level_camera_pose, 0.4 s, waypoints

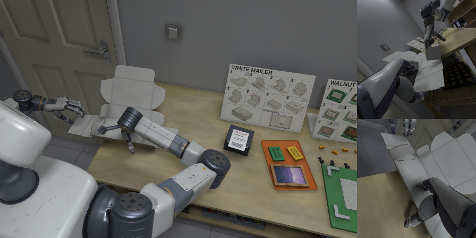R -196 870 697, 5 99 -11, -35 12 93, 96, tips 15 -12 123, 21 106 124, 4 112 125, -12 107 122, -28 103 103. L -451 865 826, 58 82 3, -82 58 -5, 59, tips 15 -10 124, 21 -84 125, 4 -84 125, -12 -85 121, -28 -87 110. Base. Camera 894, 1 72 69, 100 -2 0
R451718424505599489465512593096t500500500i500500500m500500500r500500500l500500500 L387716456558582503418558495059t500500500i500500500m500500500r500500500l500500500 B500500500

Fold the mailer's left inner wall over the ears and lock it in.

R451720424507599484465517592096t501500500m500504499l500501499 L393719456557582503418557495060l500500499
